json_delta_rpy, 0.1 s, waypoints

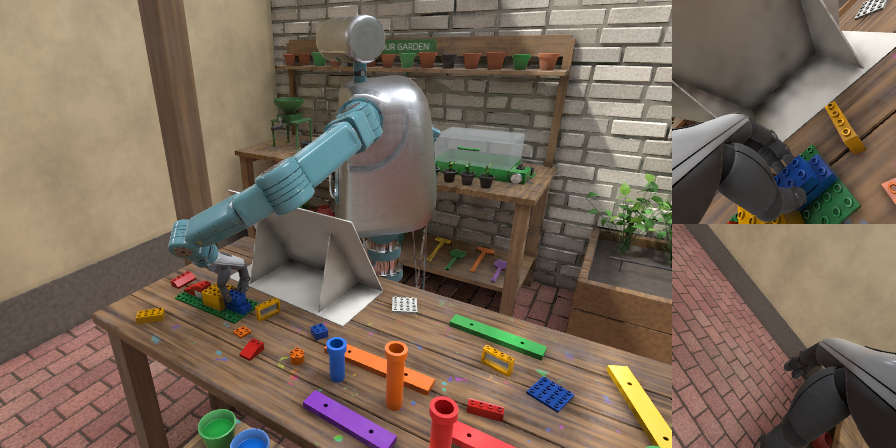R 98 -581 217, 0 0 -100, 97 -26 0, 96, tips 15 -12 123, 21 106 124, 4 106 125. L 385 381 50, 0 0 -100, 47 88 0, 25, tips 15 -26 124, 24 -66 125, 6 -66 125. Base. Camera 34 1312 654, 8 -91 -40, -100 -8 -2

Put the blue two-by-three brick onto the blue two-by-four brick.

{"right": {"position": {"x": 0.0, "y": 0.1, "z": -0.9}, "rotation": {"roll": 0.3, "pitch": -0.2, "yaw": 0.5}, "thumb": {"thumb_x": 0.0, "thumb_y": 0.1, "thumb_z": 0.0}}, "left": {"position": {"x": 0.1, "y": 1.5, "z": -5.5}, "rotation": {"roll": 0.0, "pitch": 0.1, "yaw": 0.0}, "grip": 0.11, "thumb": {"thumb_x": 4.2, "thumb_y": -36.0, "thumb_z": -15.7}, "index": {"index_x": -2.5, "index_y": 19.1, "index_z": -7.1}, "middle": {"middle_x": -0.7, "middle_y": 19.3, "middle_z": -8.4}}, "base": {"forward": -0.4, "left": 0.1, "turn_left": 0.0}}
